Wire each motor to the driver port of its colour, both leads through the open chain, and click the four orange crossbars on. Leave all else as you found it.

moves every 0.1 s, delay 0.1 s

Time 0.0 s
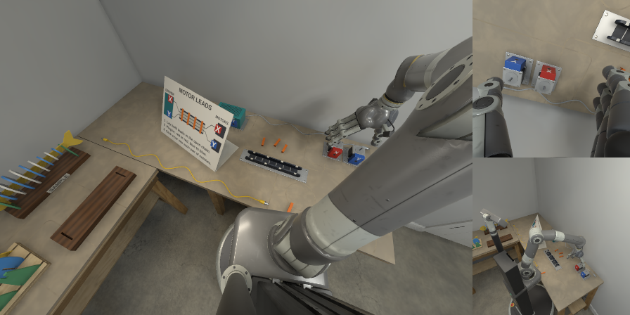C558 R621624357500600500401500514152t500408676i530590678m500590678r470590678e564520284

hold
R500498500
R500494500e500494500
R500489500e500488500
R500484500e500483500
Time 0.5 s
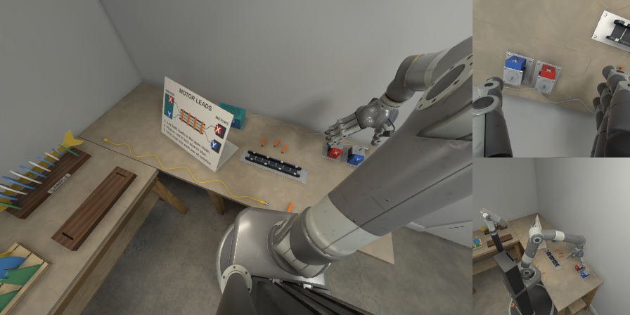C558 R621624357500600500401500514152t500408676i530590678m500590678r470590678e564520284

R500480500e500481500
R500475500e499479499
R500475500e499479499
R500477500e500480499
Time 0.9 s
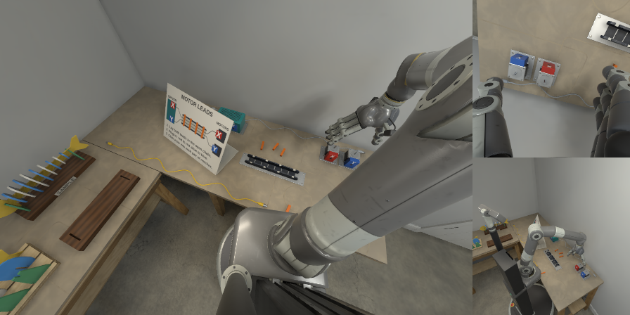C558 R621622357500600500401500514152t500408676i530590678m500590678r470590678e564520284

R500481500e500481500
R501481499e500481500
R500482500e500481501
R500481500e500480500
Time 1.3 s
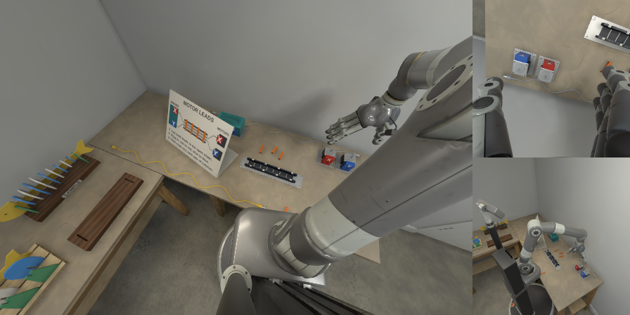C558 R621622357500600500401500514152t500408676i530590678m500590678r470590678e564520284

R500481500e500480500
R500480500e500480500
R500480500e500480500
R500479500e500480500
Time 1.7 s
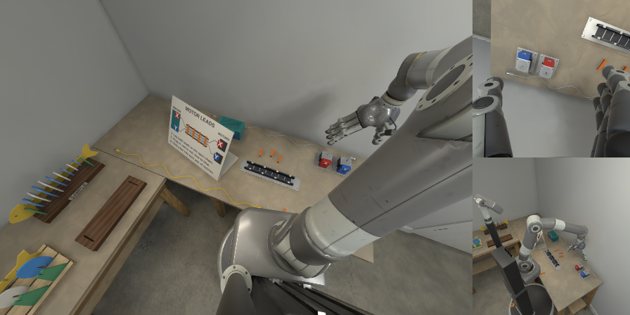C558 R621622357500600500401500514152t500408676i530590678m500590678r470590678e564520284

R500480500e500480500
R500481500e500480500
R500481500e500480500
R500481500e500480500
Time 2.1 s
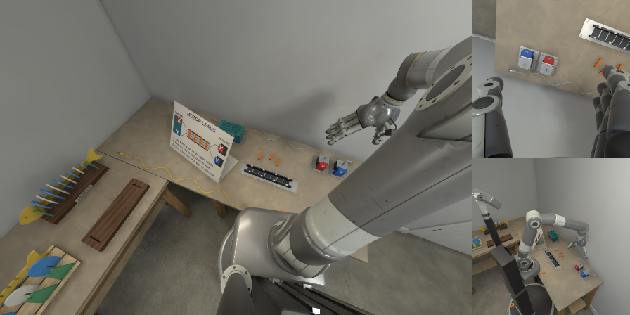C558 R621622357500600500401500514152t500408676i530590678m500590678r470590678e564520284

R500480500e500480500
R500480500e500480500
R500483500e501480500
R500488500e502482501
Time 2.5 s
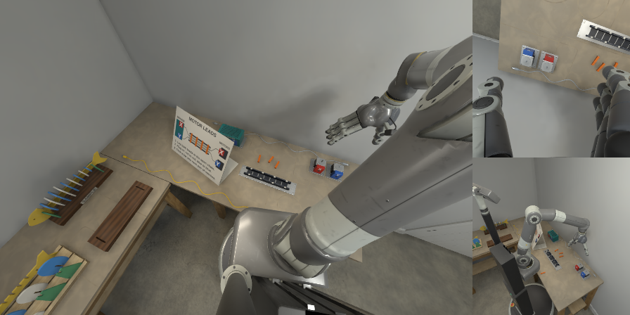C558 R621623357500600500401500514152t500408676i530590678m500590678r470590678e564520284

R500494500e501490501
hold
hold
hold
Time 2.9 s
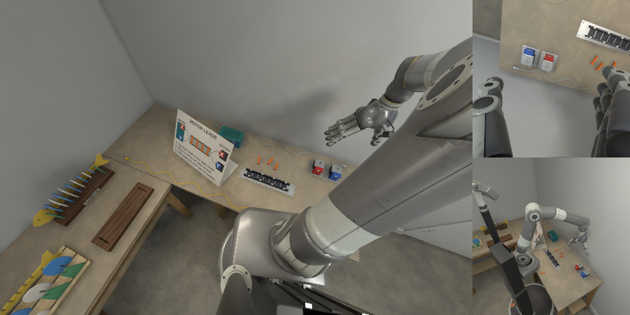C558 R621624357500600500401500514152t500408676i530590678m500590678r470590678e565520284

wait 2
Ri500502499r500502499
Ri500511495r500511495
Ri500517491r500517491
Ri500523487r500523487
Ri500521487r500521487
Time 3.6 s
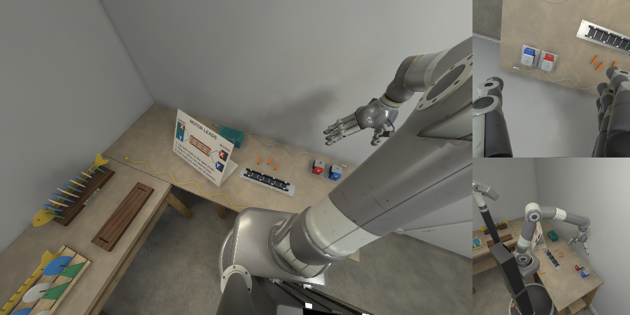C558 R621624357500600500401500514152t500408676i530602673m500590678r470602673e564520284

Ri500519487r500519487
Ri500512491r500512491
hold
hold
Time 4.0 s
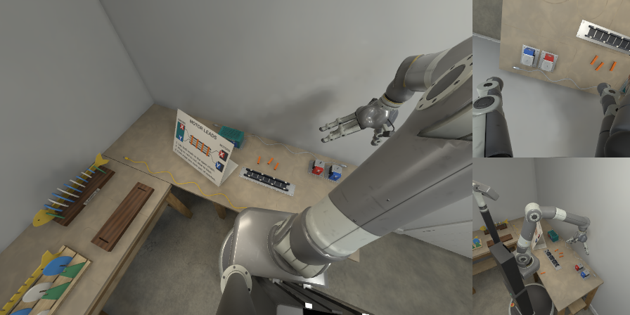C558 R621624357500600500401500514152t500407676i530624658m500590678r470624658e564520284

R487500503498506499500t500509500m500492500
R473500508496512497500t500512500m500488500
R459501513494517496500t500511500m500489500
R451502515492521497500t500509499m500490499
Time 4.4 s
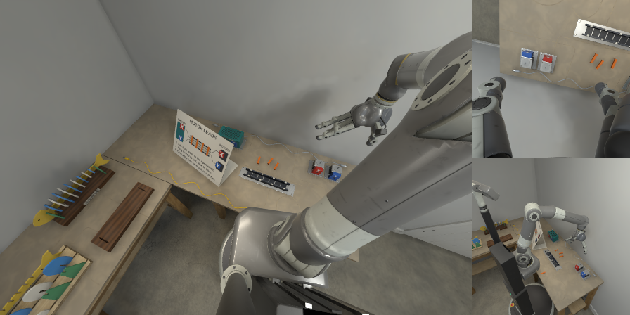C558 R614624359503600496404504526141t500416677i530624658m500580679r470624658e561520285

R450504516491522497500t500508499m500489499
R450505516491522498500t500507500m500489500
R449505515491523499500t500507500m500488500
R450505515491522500500t500507500m500488500
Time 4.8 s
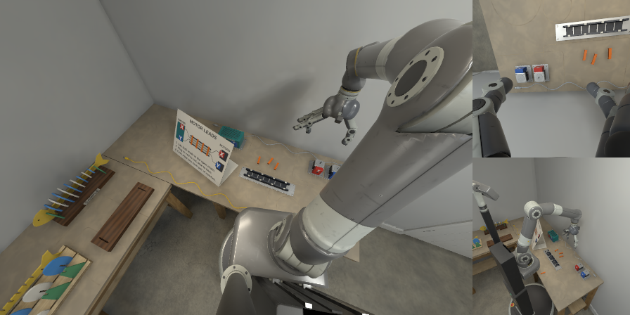C558 R591626366503598482419513557120t500425676i530624658m500568678r470624658e558522293

R450506516491522501500t500507500m500488500
R450506516491522501500t500508500m500488500
R451506516492521502500t500508499m500488500
R451506515492521503500t500509500m500488496
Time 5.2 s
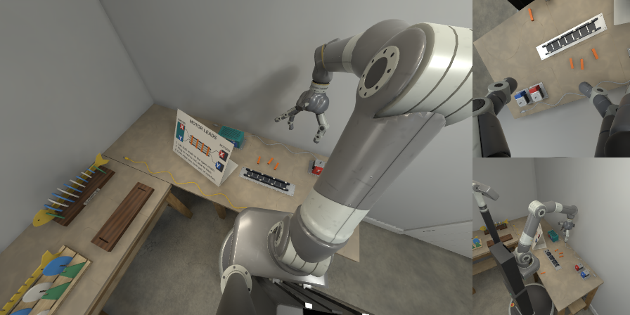C558 R568628372495595469442522578098t500433676i530624658m500554678r470624658e557526305

R451506515492522504500t500509499m500488490
R451506515493521505500t500510500m500487484
R451506515493521506500t500510500m500488486
R452505514494521507500t500510500m500489491
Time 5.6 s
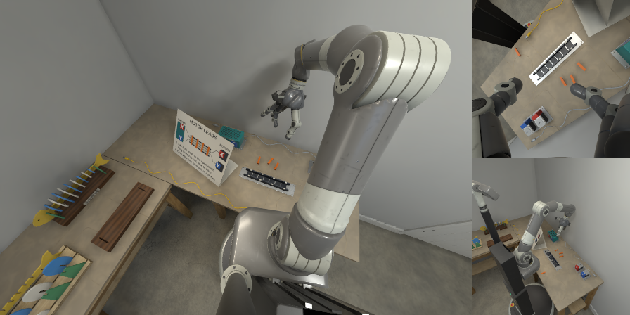C558 R546631379478590462469531590071t500443676i530624658m500537666r470624658e555532315

R452506514495521507500t500512494m500491497
R452506514495521507500t500512489m500497499
R452506514496521508500t500512485m500497500
R452506514497521509500t500513486
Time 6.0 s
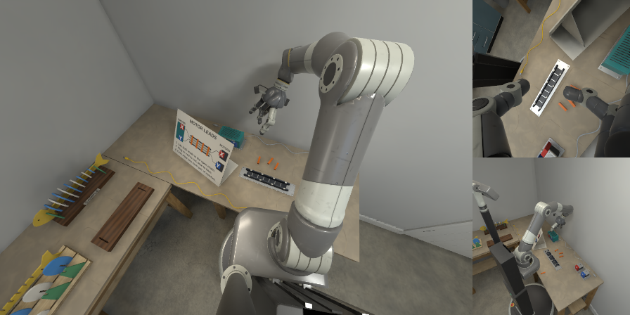C558 R523633385458583464495538592048t500457669i530624658m500528660r470624658e552536320

R452505514498522509500t500510491
R451505514499522509500t500508496
R451505513500521509500t500501502m500499500
R452506513500521509500t500497504i500499500m500493497r500499500
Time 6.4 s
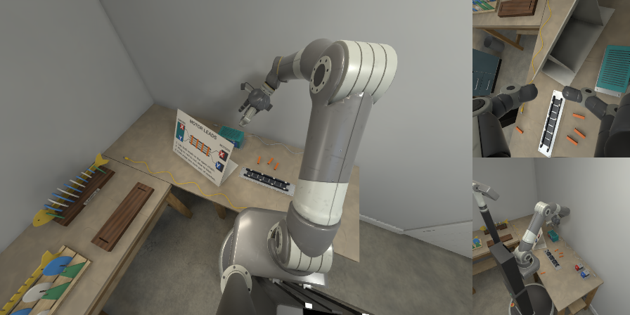C558 R501636391439575476519543588035t500469657i530624658m500527660r470624658e548536321

R453505513501521509500t500502501i500501499m500500499r500501499
R452505513502521509500t500503498i500502498m500501500r500502498
R451504513503521509500t500504498i500503497r500503497
R451505513504521508500i500504496r500504496
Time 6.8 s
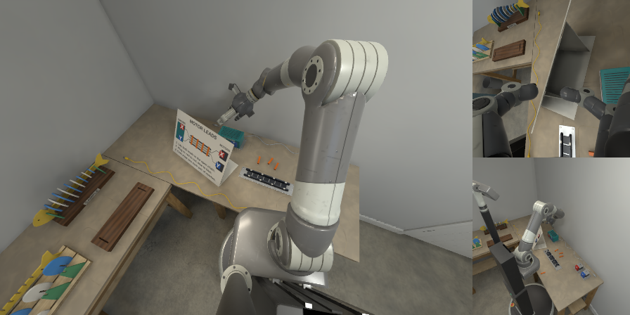C558 R478638397425566496539548579033t500470659i530622660m500526659r470622660e544535320

R456508514504519507500
R462511514504516505500
R475516512503510503500
R489519509
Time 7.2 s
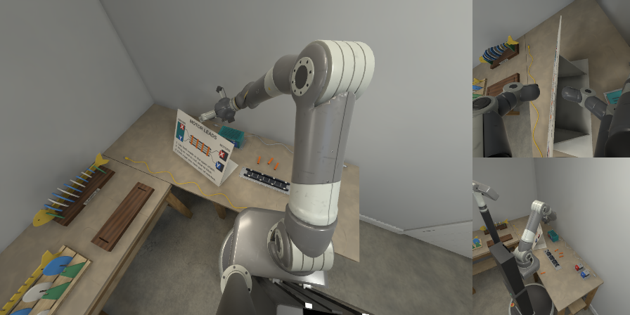C558 R459642403421559517552550569032t500471658i530621660m500526660r470621660e539537322

R498513506502502500500
hold
R501500500
hold
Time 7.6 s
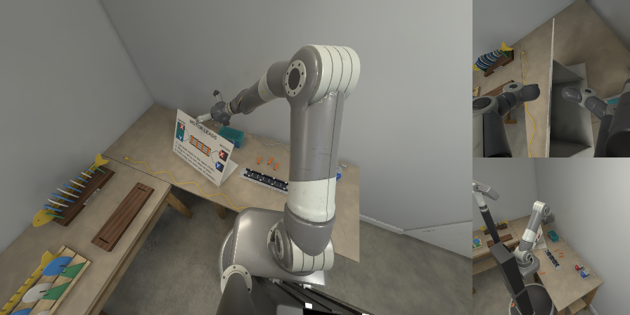C558 R457647405421558520554549569032t500471658i530621660m500526660r470621660e539539325

hold
hold
R498507496
R496514493
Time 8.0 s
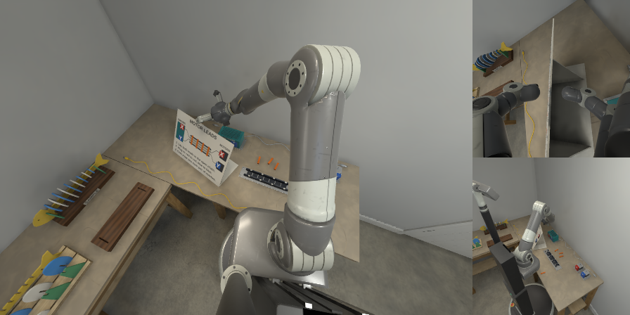C558 R457647406421558520554549569032t500471658i530621660m500526660r470621660e539539325

R495516493
R495515494
R495515493
R495514494
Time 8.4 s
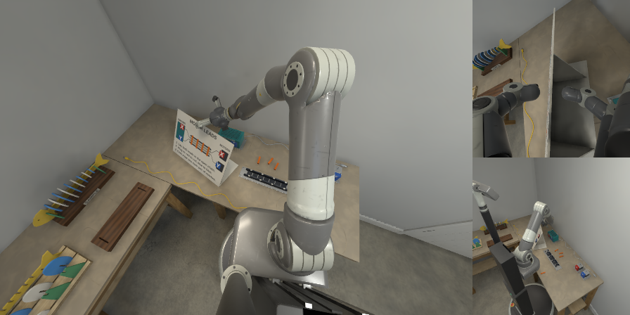C558 R455654402421558520554549569032t500471658i530621660m500526660r470621660e539542328

R497508496
hold
hold
hold
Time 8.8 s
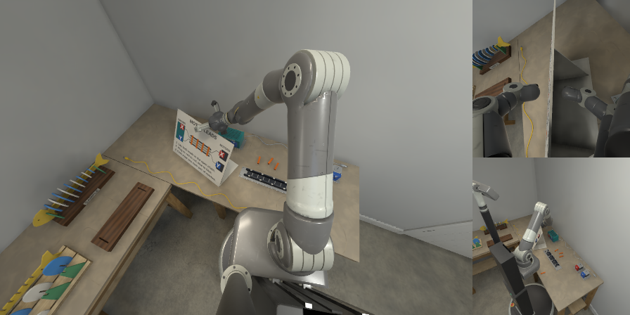C558 R454657401421558520554549569032t500471658i530621660m500526660r470621660e539543329

Rt500504499i500504497m500496500r500504497
Rt500505499m500495500
Rt500505500
Rm500495500
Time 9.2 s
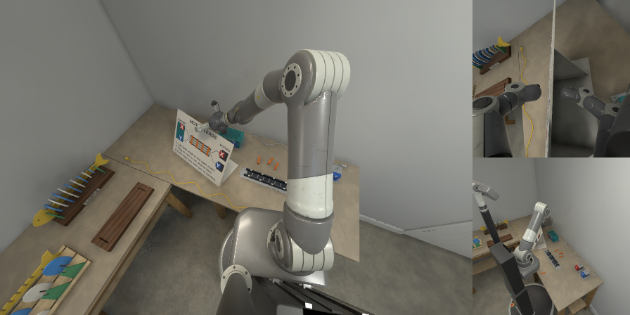C558 R454657401421558520554549569025t500474658i530624658m500522660r470624658e539543329

Rt500503500m500495500
Rt500503500m500495500
Rt500504500m500495500
Rt500504500m500495500
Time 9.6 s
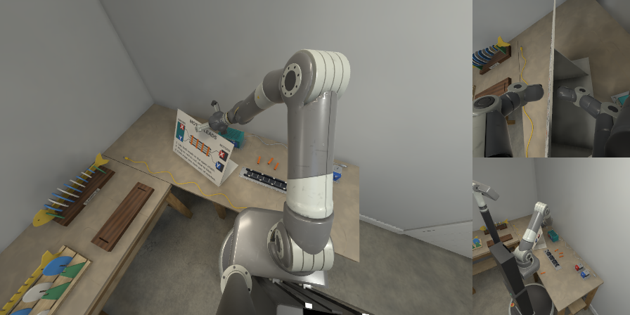C558 R454657401421558520554549569016t500477658i530625657m500517660r470625657e539543329

Rt500504499m500495500
Rt500504499m500495500
Rt500504499m500495500
Rt500504500m500495500
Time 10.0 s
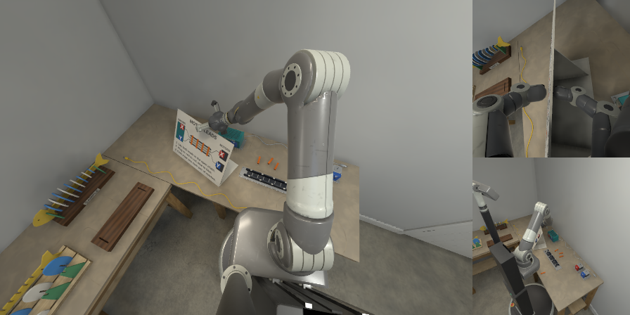C558 R454657401421558520554549569007t500482658i530625657m500511660r470625657e539543329

Rt500504500m500495500
Rt500504500m500501500
Rt500505500m500502500
Rt500501499m500496498
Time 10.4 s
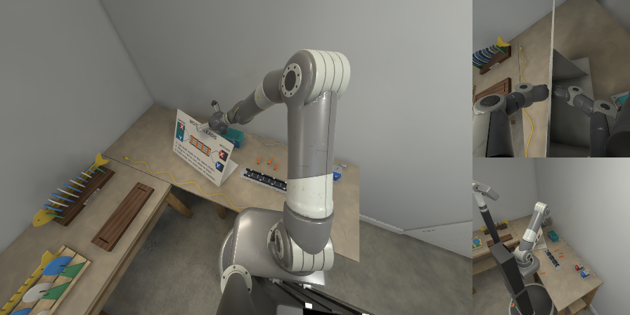C558 R454657401421558520554549569002t500486658i530625657m500511660r470625657e539543329

Rt500506496i500495504m500486493r500495504
Rt500510493i500493506m500479487r500493506
Rt500512492i500493506m500478486r500493506
R499499499t500512492i500492506r500492506
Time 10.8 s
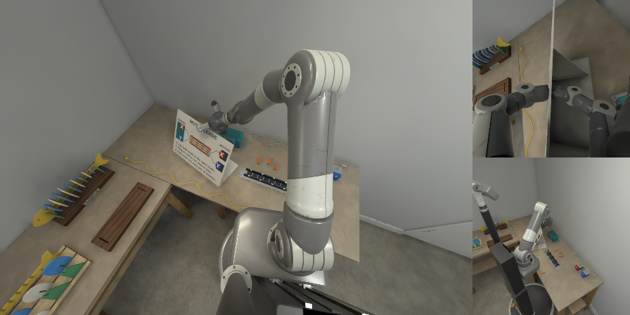C558 R454657401421558520554549569000t500487657i530619662m500507659r470619662e539543329

R494495493503500498500i500492506r500492506
R489490486507500495500i500492506r500492506
R484485478509500493500i500492505r500492505
R481483474510500491500t500512493i500492505r500492505
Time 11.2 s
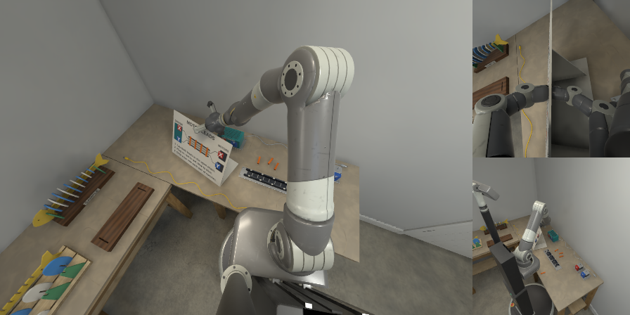C558 R450654395425561525557539573000t500487657i530610668m500507659r470610668e536537322

R480480474511500491500i500492505r500492505
R479478478510500492500i500492505r500492505
R472482490506500495500
R462489505503500497500
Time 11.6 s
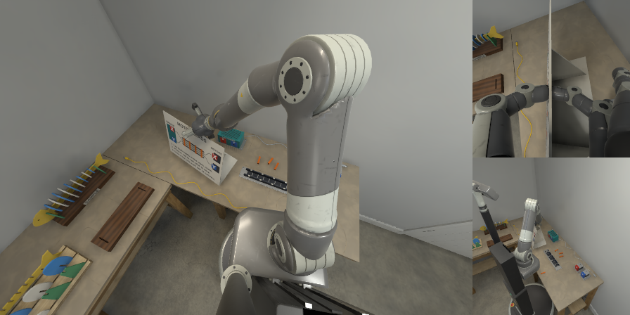C558 R439645387432565534560522577000t500487657i530601674m500507659r470601674e530530311

R457496515
R456498519
R457497519
R456497519
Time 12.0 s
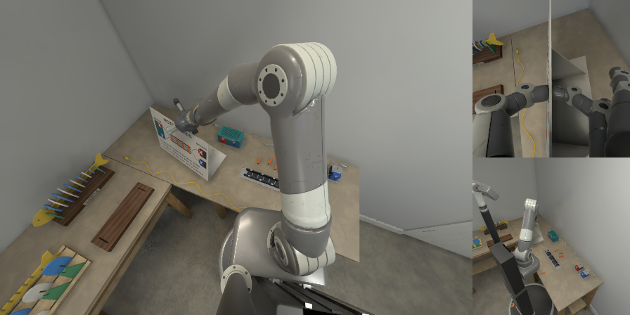C558 R420645394433566535560520577000t500487657i530599675m500507659r470599675e521536317

R456498519
R455498519
R456497519
R456497519
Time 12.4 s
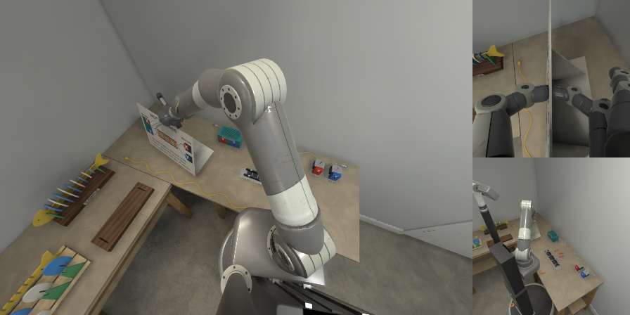C558 R400644402433566534560521577000t500487657i530599675m500507659r470599675e503545318

R457498520
R460501518
R472508513
R486513509
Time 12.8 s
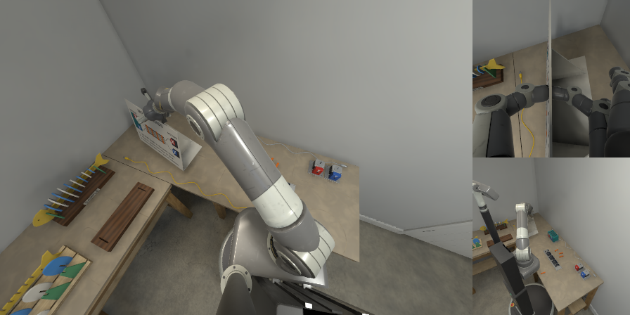C558 R383646410433566534560520577000t500487657i530599675m500507659r470599675e487558318

R502513512498501503500
R514511517494500506500
R520510522491500508500
R521511524490500508500
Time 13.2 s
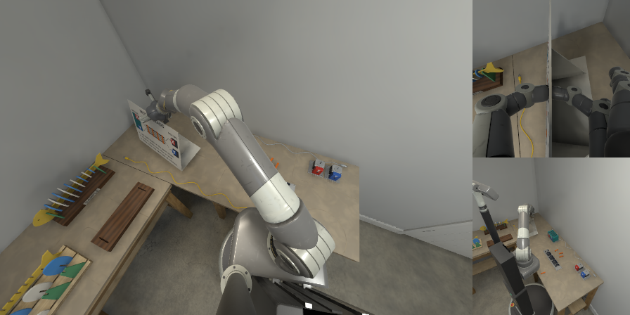C558 R386652416429564530559531575000t500487657i530599675m500507659r470599675e491564326

R519510522491500508500
R516510519492500507500
R513508516493500506500
R510506512494500505500
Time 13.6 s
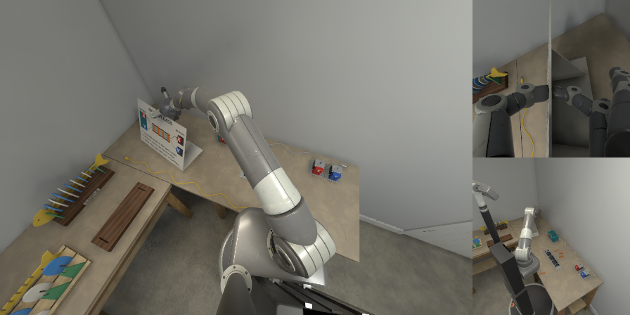C558 R392656425423560522555545570000t500487657i530599675m500507659r470599675e497573336

R506503506e502508506
hold
R501499499500500501500
hold
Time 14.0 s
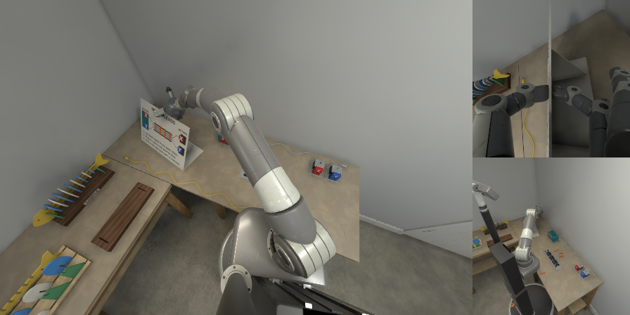C558 R394657426421558520554549569000t500487657i530599675m500507659r470599675e498575338

hold
hold
hold
R500498500
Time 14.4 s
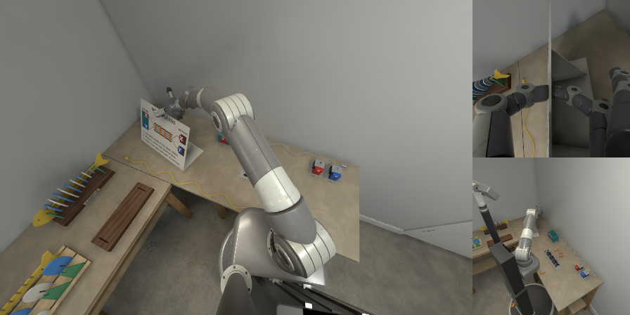C558 R394657426421558520554549569000t500487657i530599675m500507659r470599675e498575338

hold
hold
hold
Rt500506497m500489494
Rt500500499m500499500
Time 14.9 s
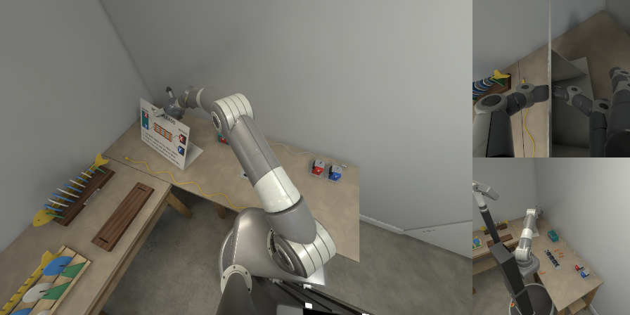C558 R394657426421558520554549569000t500487657i530599675m500507660r470599675e498575338

Rt500498500m500501500
R501500499t500497500m500502500
Rt500496499m500503499
Rt500492500i500507496m500510499r500507496
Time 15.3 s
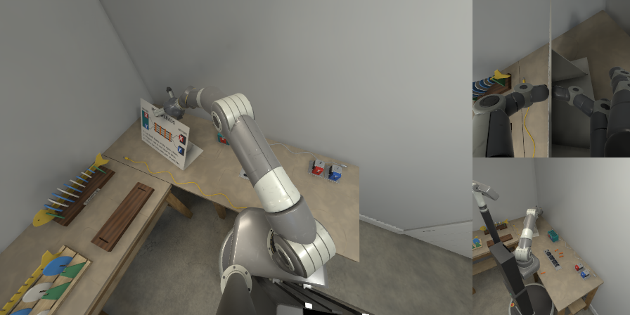C558 R394657426421558520554549569003t500484657i530599675m500510660r470599675e498574338

Rt500490501i500514491m500515499r500514491
Rt500493501i500515491m500515499r500515491
Ri500514490m500507500r500514490
Ri500513490m500501501r500513490
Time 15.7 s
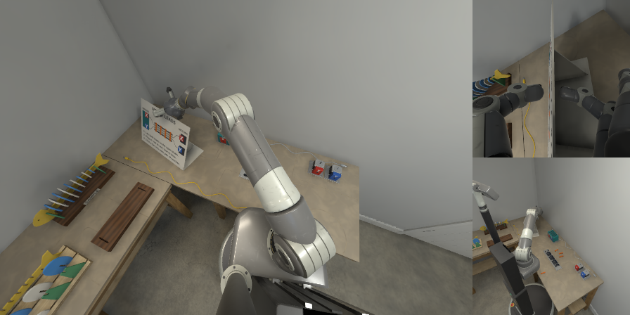C558 R394657426421558520554549569026t500476658i530614666m500525659r470614666e498574338

Ri500510492r500510492
Ri500507494r500507494
Rm500499500
Ri500501499
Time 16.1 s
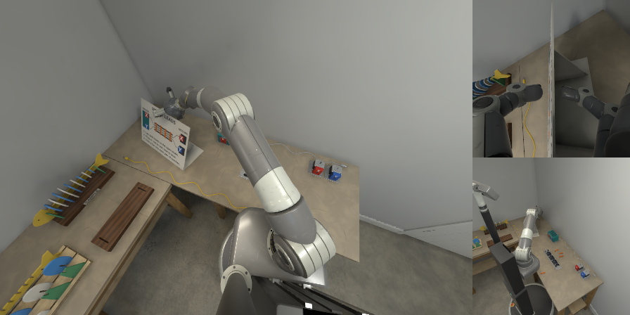C558 R394657426421558520554549569025t500475658i530623659m500523660r470623659e498574338

Ri500503497r500503497
R501495502
R504487506i500503497
R508478507500499499500i500503497
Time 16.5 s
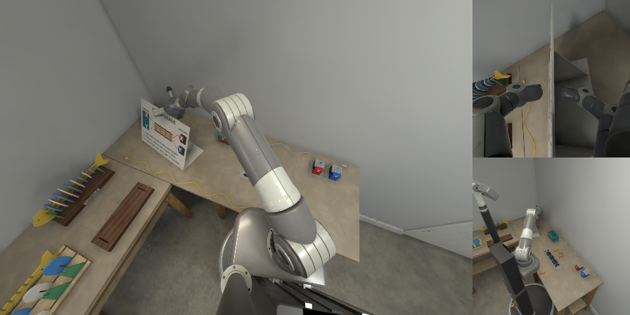C558 R395654427421558520554549569025t500475658i530622659m500523660r470622659e498574337

R510470507
R514473496499495498500
R522484476497488496500
R531497467497483494500
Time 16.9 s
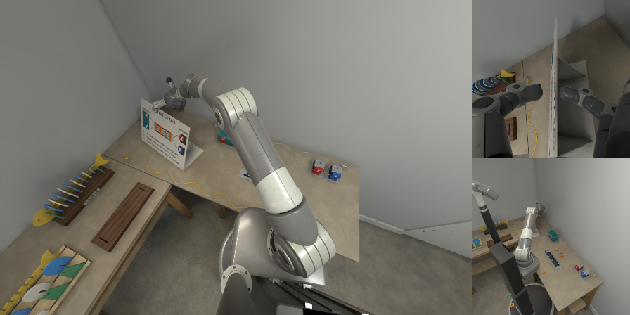C558 R401644424422561512549548572025t500475658i530622659m500523660r470622659e502567335

R539504469497480493500
R544510476497479492500
R547514484497479491500
R548516489498480491500
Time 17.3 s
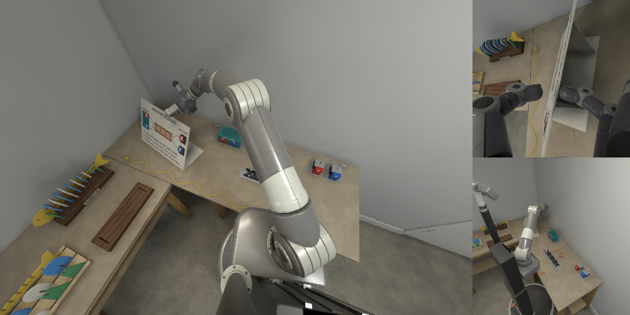C558 R420648413429570489532546583025t500475658i530622659m500523660r470622659e508564337

R549517492499480491500
R549517493499480492500
R549517494500480492500
R549518494501480492500
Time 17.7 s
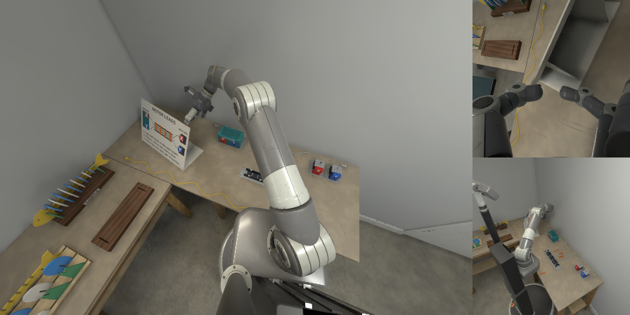C558 R442655410444578471512542590025t500475658i530622659m500523660r470622659e513569342

R549518493502480492500
R549517493503480492500
R549517492503480492500e502504503
R549517492503479492500
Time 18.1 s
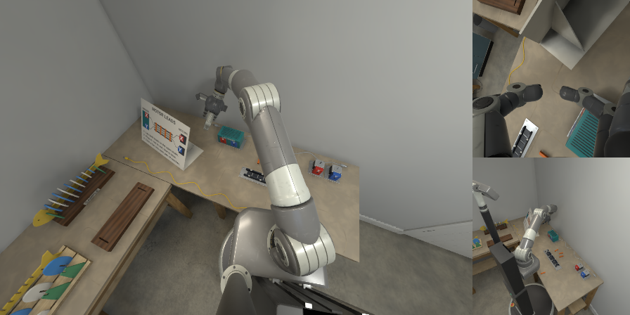C558 R464663407463585462490538592025t500475658i530622659m500523660r470622659e517571344

R548518492504479492500
R549518492505480493500
R550517492506480494500
R549516492507479495500
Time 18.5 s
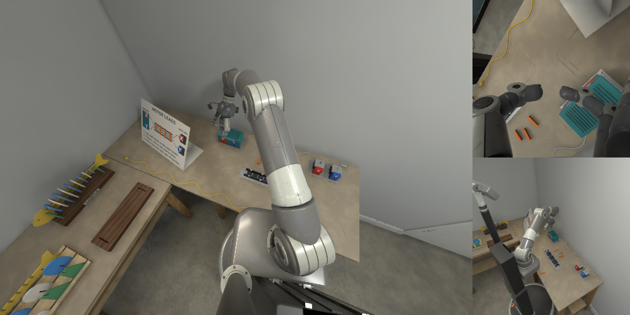C558 R486670404483590461466532588025t500475658i530622659m500523660r470622659e520567343

R548517491507479495500
R548517491507480495500
R549517492507480496500
R549516492508479497500
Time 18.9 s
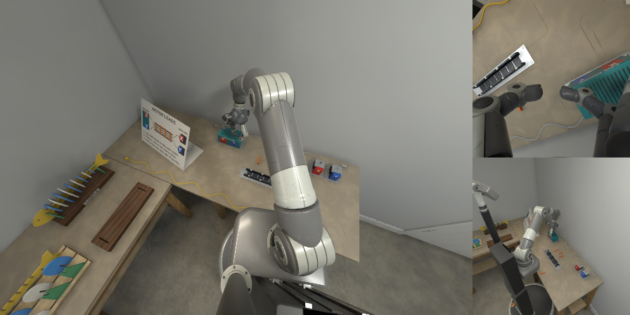C558 R508678400499595468442526577025t500475658i530622659m500523660r470622659e524560340

R549516491508479497500
R549516491508480498500
R549516491508479499500
R550516491509479500500
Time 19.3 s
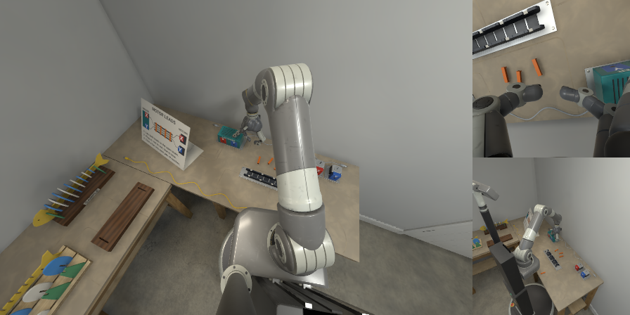C558 R530685397509598482420519557025t500475658i530622659m500523660r470622659e532552336

R550516491509480501500
R549516491508480501500
R549516491508479502500
R550516492508479503500
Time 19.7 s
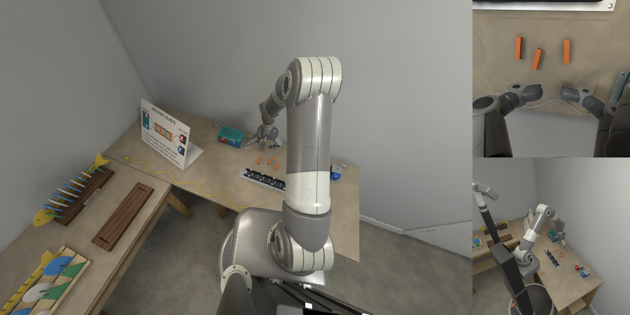C558 R552693393510599497405510531025t500475658i530622659m500523660r470622659e545547333

R551516492508479503500
R550516495508479504500e545502495
R549515500507479505500e549507495
R547514506506479505500e553513495
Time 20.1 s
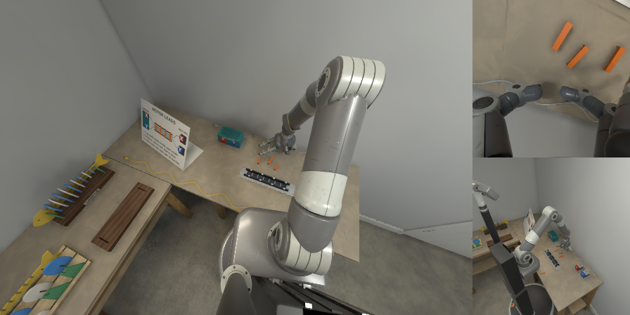C558 R574700392503599511400503499025t500475658i530622659m500523660r470622659e565549331

R543512514506480505500e556519494
R537510520505481506500e557524492
R531507520504484505500
R524505518504488504500
